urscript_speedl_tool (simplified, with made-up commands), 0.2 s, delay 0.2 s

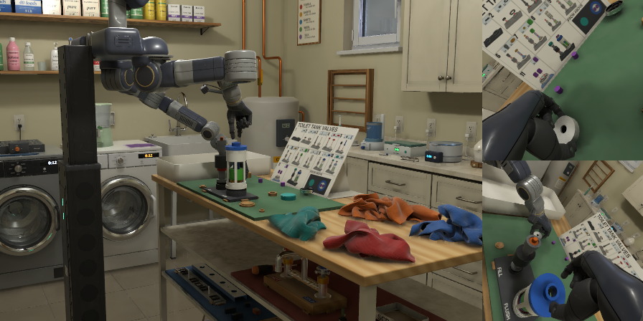R -19 200 1981, 0 100 0, 38 0 92, 28, tips 14 17 124, 15 77 125, 6 43 74, -10 40 66, -21 40 59. L -17 421 2284, 0 100 0, -99 0 -13, 28, tips 15 -17 124, 15 -75 125, 6 -44 69, -10 -40 61, -21 -40 55. Base. Camera 451, 0 15 99, 100 0 0

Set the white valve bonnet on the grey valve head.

right: speedl(in_tool([-0.120, -0.007, -0.039, 0.00, 0.00, 0.29]), a=5)
right: rq_move(181)
right: set_thumb([0.000, 0.000, 0.000])
right: set_index([0.000, 0.000, 0.000])
right: set_middle([0.000, 0.000, 0.000])
right: set_ring([0.000, 0.000, 0.000])
right: set_little([0.000, 0.000, 0.000])
left: speedl(in_tool([0.020, 0.009, -0.187, 0.04, 0.01, -0.29]), a=5)
left: rq_move(220)
left: set_thumb([0.000, 0.000, 0.000])
left: set_index([0.000, 0.000, 0.000])
left: set_middle([0.000, 0.000, -0.009])
left: set_ring([0.000, -0.005, -0.007])
left: set_little([-0.002, 0.000, -0.012])
set_base([0.000, 0.000, 0.00])
